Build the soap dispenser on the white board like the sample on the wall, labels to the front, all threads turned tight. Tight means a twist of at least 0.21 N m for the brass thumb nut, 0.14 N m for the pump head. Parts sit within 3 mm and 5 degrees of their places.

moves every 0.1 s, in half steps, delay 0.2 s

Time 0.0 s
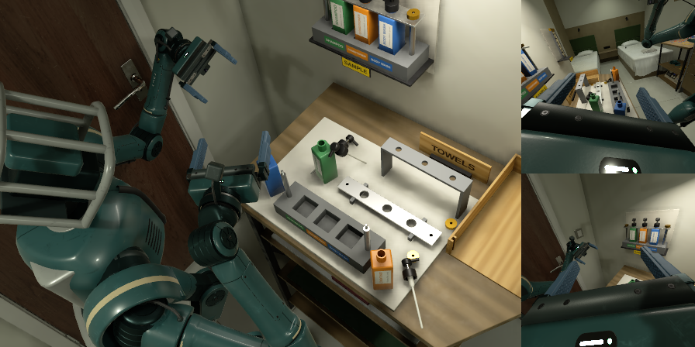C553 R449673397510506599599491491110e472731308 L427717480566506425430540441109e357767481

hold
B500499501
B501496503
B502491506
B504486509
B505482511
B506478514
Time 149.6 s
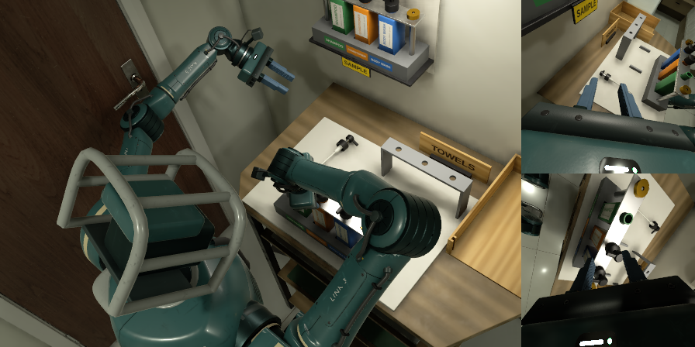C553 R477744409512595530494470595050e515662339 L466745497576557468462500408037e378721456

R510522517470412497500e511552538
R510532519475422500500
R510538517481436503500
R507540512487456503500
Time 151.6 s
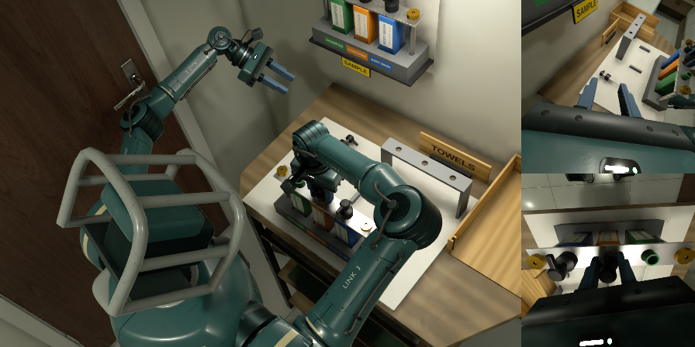C553 R481758415500600500418500557031e519683353 L466745497576557468462500408037e378721456

R502500500500608498500
R502500500500612498500e482472500
R502500500500612498500
R500500500500612498500
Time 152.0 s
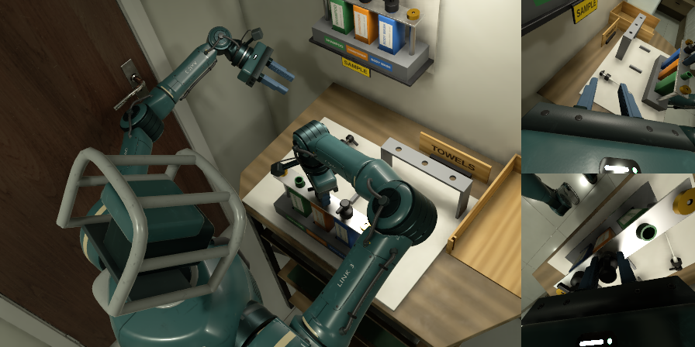C553 R481758415499600500475500597031e517679353 L466745497576557468462500408037e378721456

R502500500500612498500e475470502
R502500500500612498500
R502500500500612498500
R502500500500612498500e466468504
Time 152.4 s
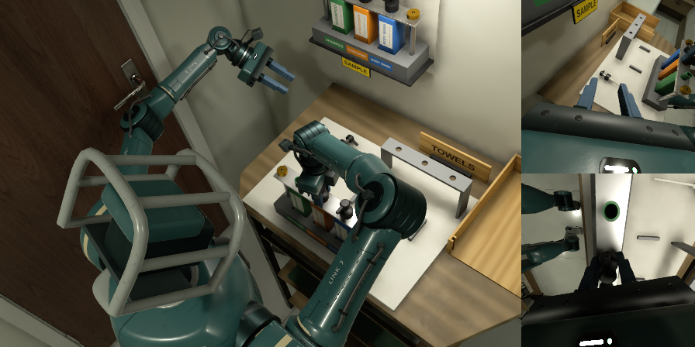C553 R481758414499600499555501584031e513673353 L466745497576557468462500408037e378721456

R500500502500612498500
R501500502500612498500
R502500500500612498500
R502500500500612498500e479486501
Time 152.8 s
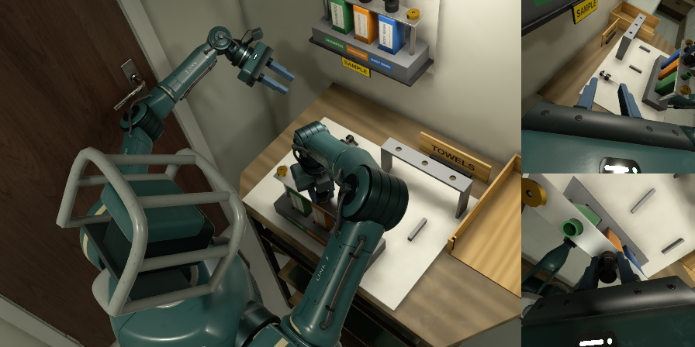C553 R481758414499600499599501516031e506667354 L466745497576557468462500408037e378721456

R500500500499612498500e496498501
R500500500499612498500e500502502
R502500499499612498500e498500501
R500500498499612498500e498500501
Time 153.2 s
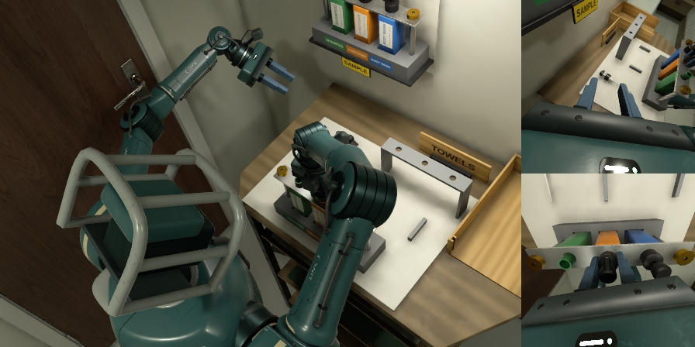C553 R481758415499600500578501438031e502664354 L466745497576557468462500408037e378721456

R500500498499612498500e493498502
R500502498499612498500e495500503
R500502498498612500500e498500501
R500502498498608500500
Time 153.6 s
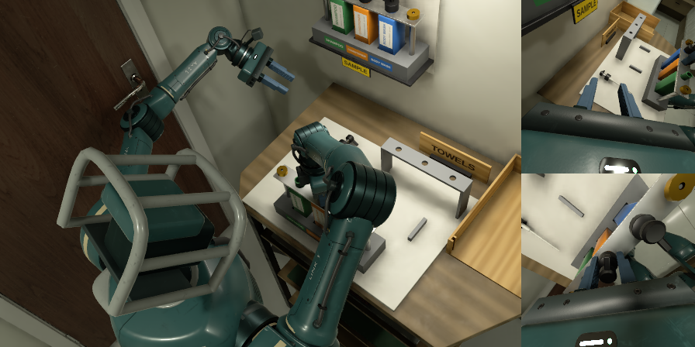C553 R481758415500600500506500400031e502664354 L466745497576557468462500408037e378721456

R500500498498584500500
R500500498498556500500
R500500500498528500500
hold
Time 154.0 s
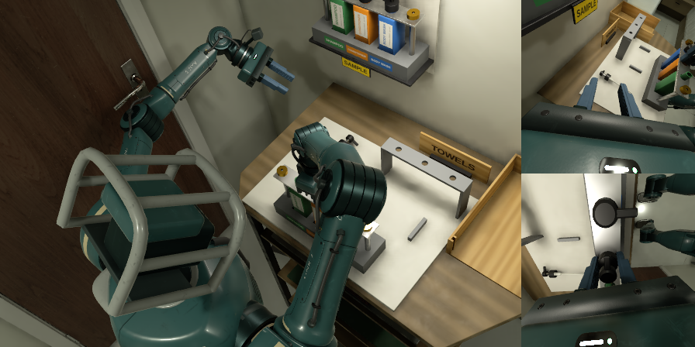C553 R481759414500600500441500419031e499662354 L466745497576557468462500408037e378721456

hold
R500498500500480500537
R500496500500456500500
R500496500500426500500
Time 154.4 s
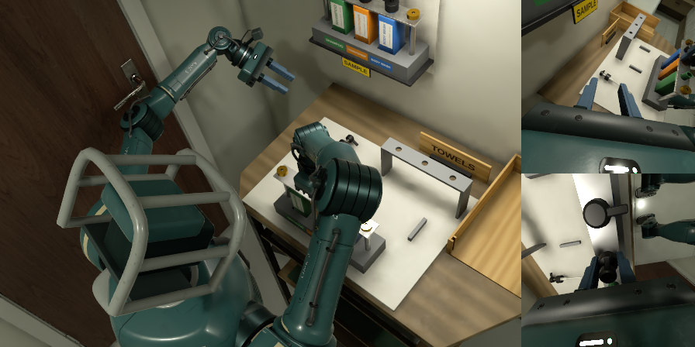C553 R481759414500600499436499423031e498662355 L466745497576557468462500408037e378721456

R500498500500402500500
R500498500500390500500
R500500500500388500500
R500502500500388500500
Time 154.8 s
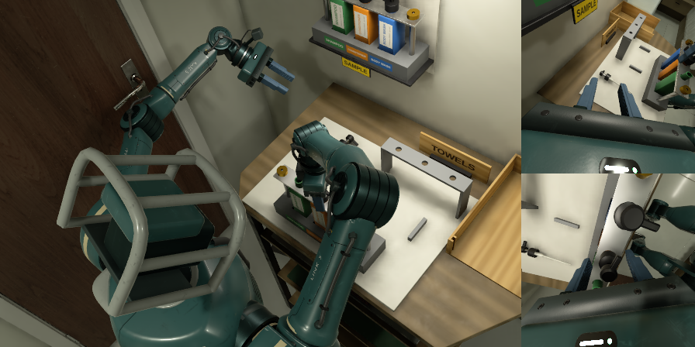C553 R481758415500600500491500400066e503665354 L466745497576557468462500408037e378721456

R500502500500388500500
R500500500500388502500
R500500500500388502500
R500500500500388500500
